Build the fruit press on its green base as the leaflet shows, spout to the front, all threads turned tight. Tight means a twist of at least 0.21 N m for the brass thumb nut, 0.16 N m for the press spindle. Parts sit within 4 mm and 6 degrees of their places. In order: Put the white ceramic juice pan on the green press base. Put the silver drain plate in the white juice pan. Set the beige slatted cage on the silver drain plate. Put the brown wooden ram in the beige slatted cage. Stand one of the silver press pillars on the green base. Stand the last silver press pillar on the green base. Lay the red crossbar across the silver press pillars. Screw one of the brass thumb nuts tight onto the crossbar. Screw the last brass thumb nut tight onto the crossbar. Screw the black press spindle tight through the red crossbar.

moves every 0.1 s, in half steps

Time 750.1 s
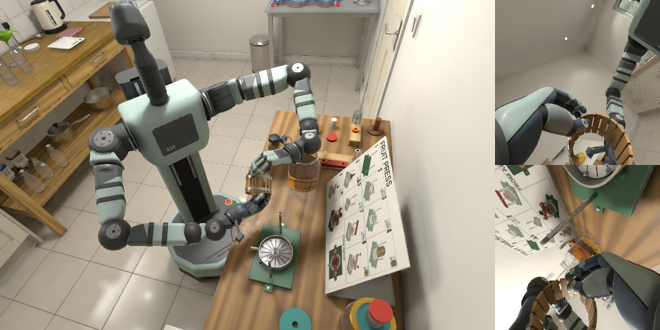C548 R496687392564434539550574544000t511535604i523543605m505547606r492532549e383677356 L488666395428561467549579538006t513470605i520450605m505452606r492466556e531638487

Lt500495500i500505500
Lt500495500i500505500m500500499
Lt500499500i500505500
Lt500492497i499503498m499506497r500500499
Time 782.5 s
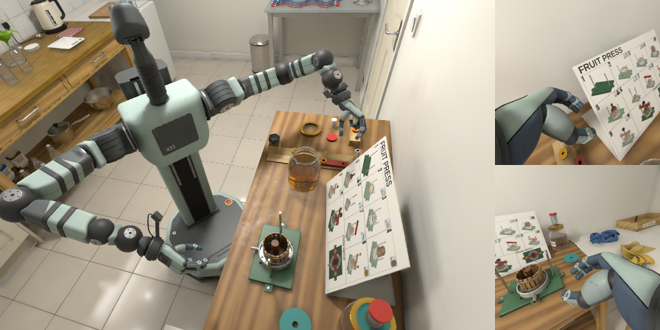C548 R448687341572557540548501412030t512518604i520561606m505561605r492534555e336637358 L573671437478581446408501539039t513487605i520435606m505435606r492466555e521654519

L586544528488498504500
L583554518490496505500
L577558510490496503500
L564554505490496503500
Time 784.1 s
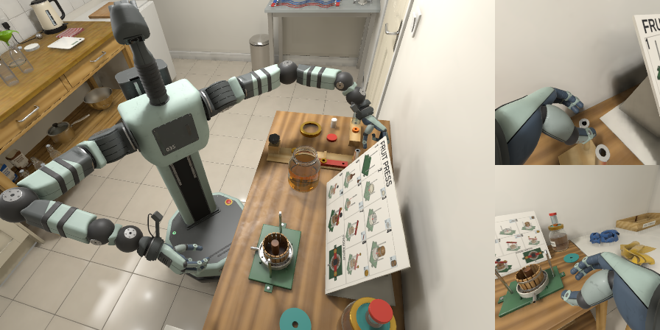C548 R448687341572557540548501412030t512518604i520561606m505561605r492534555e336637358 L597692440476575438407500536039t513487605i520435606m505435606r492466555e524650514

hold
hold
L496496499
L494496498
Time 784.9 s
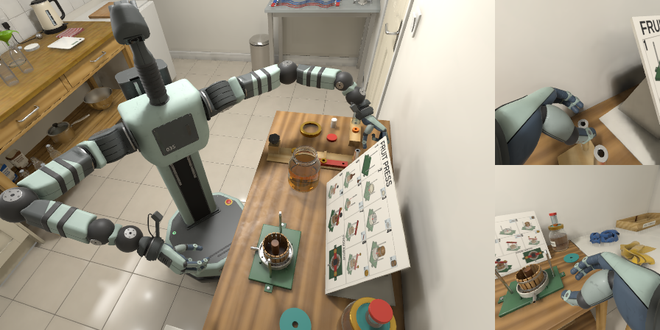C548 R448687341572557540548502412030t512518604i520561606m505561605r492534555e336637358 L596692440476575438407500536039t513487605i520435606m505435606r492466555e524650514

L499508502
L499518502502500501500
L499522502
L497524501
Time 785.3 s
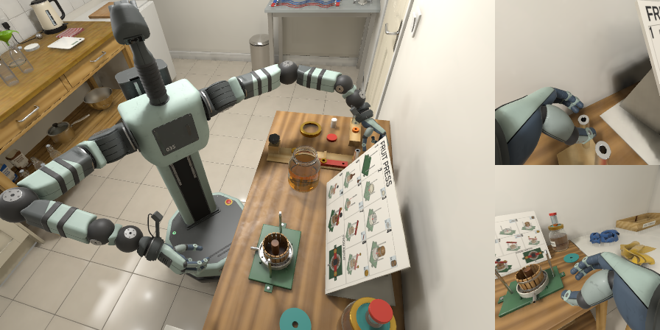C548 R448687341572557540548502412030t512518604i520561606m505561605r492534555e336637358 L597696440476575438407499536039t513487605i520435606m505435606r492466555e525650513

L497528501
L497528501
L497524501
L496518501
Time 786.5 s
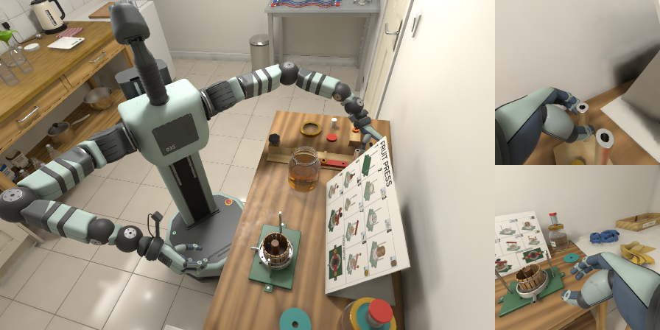C548 R448687341572557540548502412030t512518604i520561606m505561605r492534555e336637358 L596703440476575438407499536029t513482605i520440606m505440606r492466555e525651513

Lt500495500i500506500m500507500
Lt500495500i500506500m500507500
Lt500495499i500506499m500507499
Lt500495499i500506499m500507499
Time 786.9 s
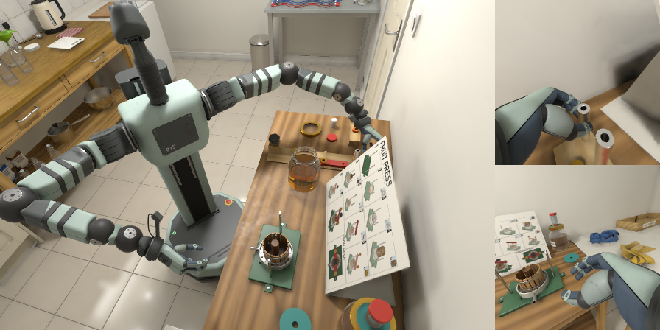C548 R448687341572557540548502412030t512518604i520561606m505561605r492534555e336637358 L596703440476575438407499536016t513477605i520448605m505448606r492466555e525651513

Lt499500500i500506500m500502499
Lt500496499i499501500m500503499
Lt501487496i499504498m500506497r500500498
Lt502479493i498507497m499509496
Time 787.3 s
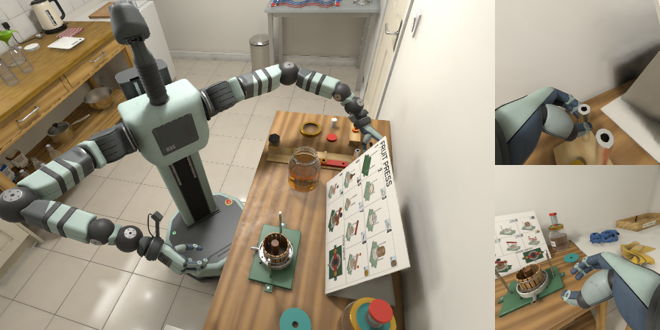C548 R448687341572557540548502412030t512518604i520561606m505561605r492534555e336637358 L596703440476575438407499536014t513477604i520449605m506449606r492466555e525651513

Lt502478492i498509496m499510495r500500498
L497496501t502479493i498510496m499511495r500500498
Lr500500498
Lr500500498
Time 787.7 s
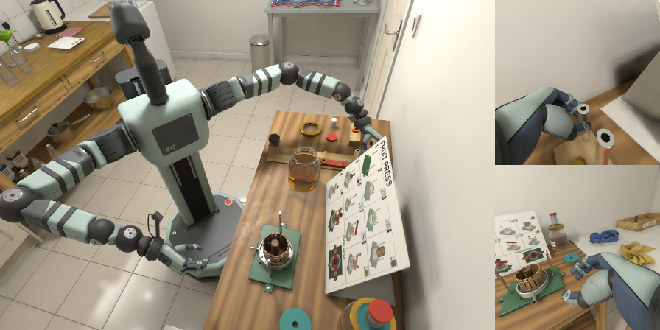C548 R448687341572557540548502412030t512518604i520561606m505561605r492534555e336637358 L597703440476575438407499536013t512475604i519450605m505450605r492466552e525651513

Lr500500498
Lr500503498
hold
hold
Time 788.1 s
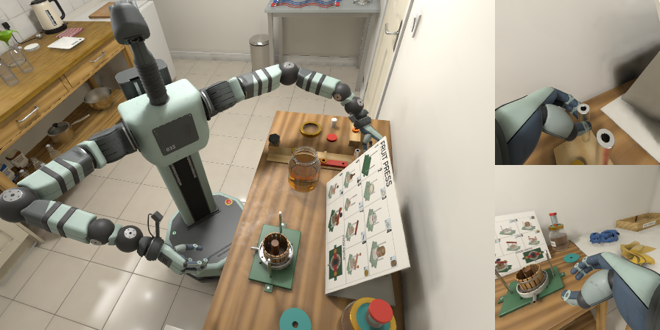C548 R448687341572557540548502412030t512518604i520561606m505561605r492534555e336637358 L597703440476575438407499536013t512475604i519450605m505450605r492468550e525651513

hold
hold
hold
hold
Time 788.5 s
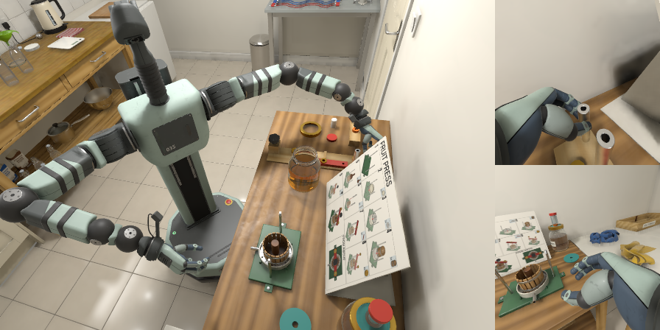C548 R448687341572557540548502412030t512518604i520561606m505561605r492534555e336637358 L597703440476575438407499536013t512475604i519450605m505450605r492469549e525651513

hold
hold
hold
L497484501
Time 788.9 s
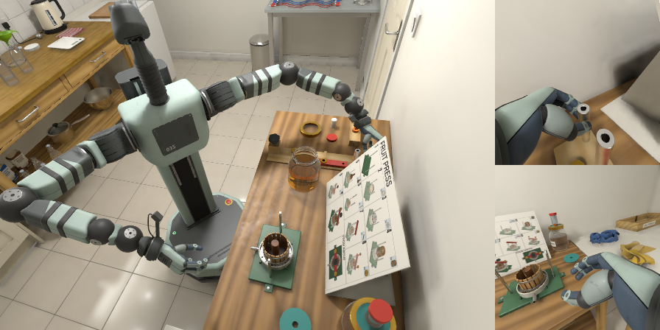C548 R448687341572557540548502412030t512518604i520561606m505561605r492534555e336637358 L597703440476575438407499536013t512475604i519450605m505450605r492469549e525651513

L497468501
L496442499
L494418498
L492402497500502500500
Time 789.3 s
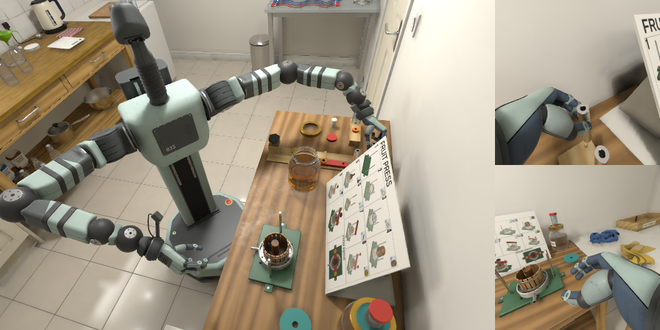C548 R448687341572557540548501412030t512518604i520561606m505561605r492534555e336637358 L596689440476575438407499536013t512475604i519449605m505450605r492469549e524650513

L492392497
L492390497503502499500
L491392497503504499500
L486394491
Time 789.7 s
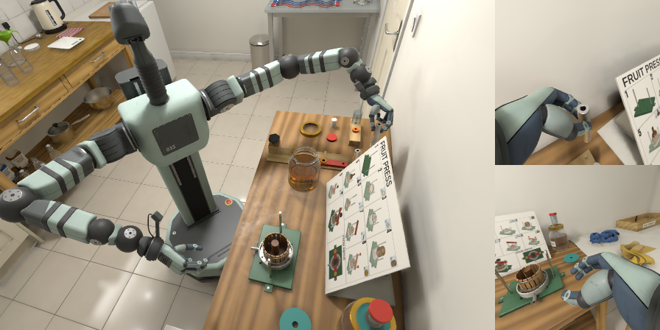C548 R448687341572557540548502412030t512518604i520561606m505561605r492534555e336637358 L595666439475576440407500538013t512475604i519449605m505450605r492469549e526642510

L480394485500504500500
L469402472503504499500
L457412460503504499500
L443432446
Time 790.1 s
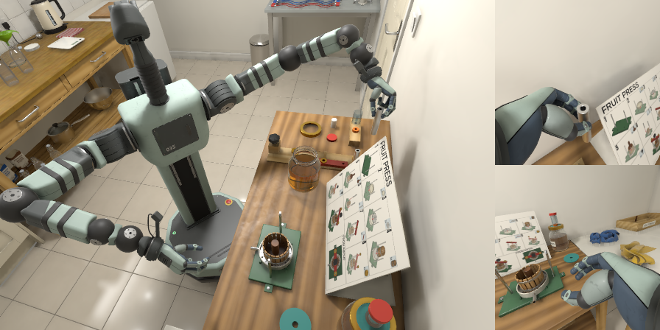C548 R448687341572557540548502412030t512518604i520561606m505561605r492534555e336637358 L590648433474576441408500540013t512475604i519450605m505450605r492469549e526630504

L433450436501504498500
L429470431
L426484428502502501500
L424494425502504501500
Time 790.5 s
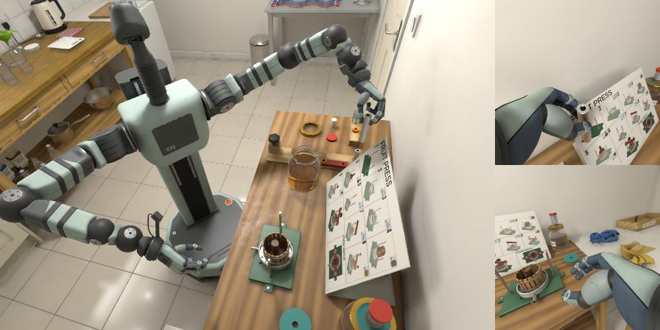C548 R448687341572557540548501412030t512518604i520561606m505561605r492534555e336637358 L575641418473577442409499541013t512475604i519449605m505450605r492469549e525628503

L423494424
L424498427500502500500
L424496427501502498500
L424496425501504498500
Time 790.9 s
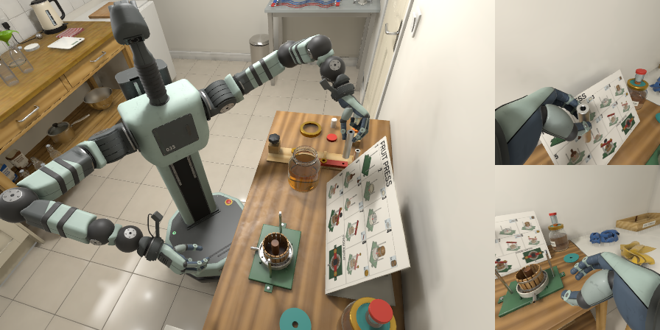C548 R448687341572557540548502412030t512518604i520561606m505561605r492534555e336637358 L556641399472578444410500544012t512475604i519449605m505450605r492469549e525624499

L424498425
L426498428500502500500
L426498428502502501500
L424498427e491468433
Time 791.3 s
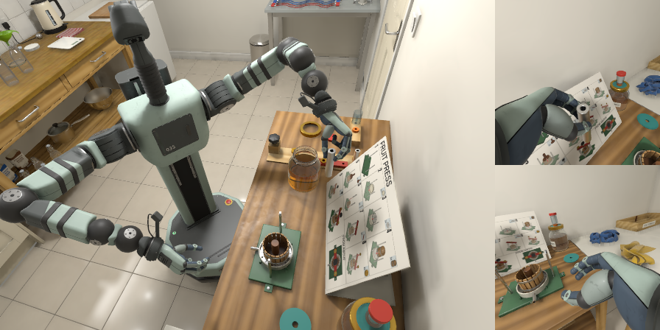C548 R448687341572557540548502412030t512518604i520561606m505561605r492534555e336637358 L540641382471578445411499545013t512475604i519449605m505450605r492469549e524616488

L424498427501504498500
L426502426
L426504426500502500500
L426512428500502500500
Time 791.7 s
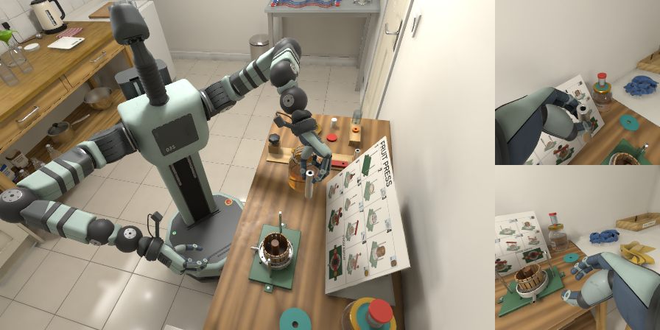C548 R448687341572557540548502412030t512518604i520561606m505561605r492534555e336637358 L523642366470579446412499547012t512475604i519449605m505450605r492469549e520609473

L427518430500504500500
L429528431
L433538432501502498500
L438548436501502498500e474512421
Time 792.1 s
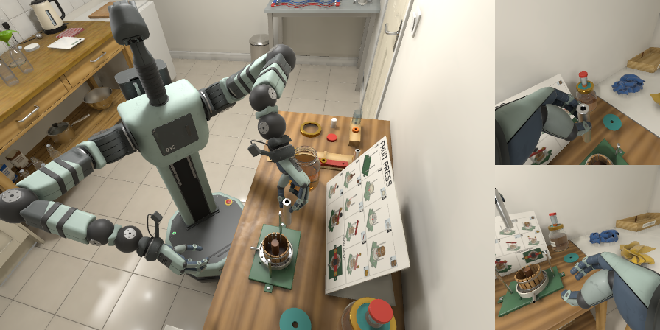C548 R448687341572557540547502412030t512518604i520561606m505561605r492534555e336637358 L508650350470580447413500549012t512475604i519449605m505450605r492469549e514606457

L440556441500502500500
L448558450500502500500
L456554457501502498500
L467544472500502500500
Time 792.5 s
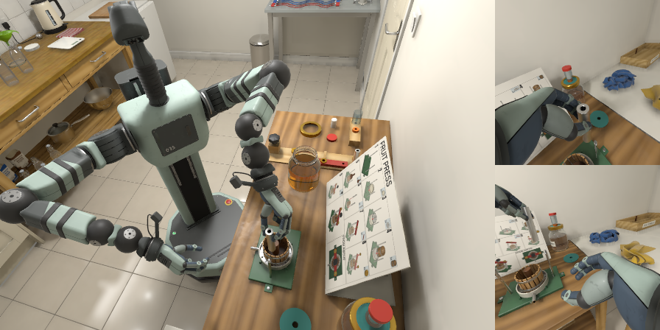C548 R448687341572557540548502412030t512518604i520561606m505561605r492534555e335637358 L497662339469580449414500551012t512475604i519449605m505450605r492469549e508610442

L482534485
L493524495
L500518500
L499510502
